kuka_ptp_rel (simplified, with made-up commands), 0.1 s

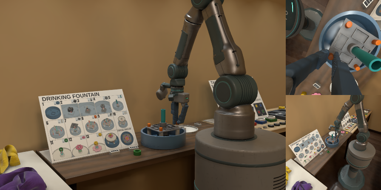R joints 13 18 135 2 26 73, 396 -79 112, 2 1 -100, 100 4 2, 14. Torso joints 180. Base. Camera -619 1073 470, 73 -67 -14, -68 -74 -1

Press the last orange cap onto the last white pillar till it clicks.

GRIP(0.0)
